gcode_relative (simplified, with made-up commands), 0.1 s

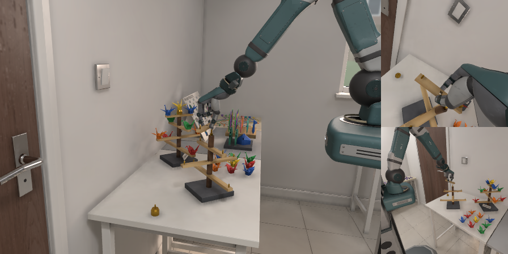R 538 97 278, 0 8 -100, 100 5 0, 7, tips 16 31 125, 16 61 126, 7 44 64. Base. Camera 108 1005 506, 47 -85 -23, -87 -49 3

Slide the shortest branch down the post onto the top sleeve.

G91 G1 X-0.2 Y0.0 Z-2.9 A0.0 B0.0 C0.0 S0.0
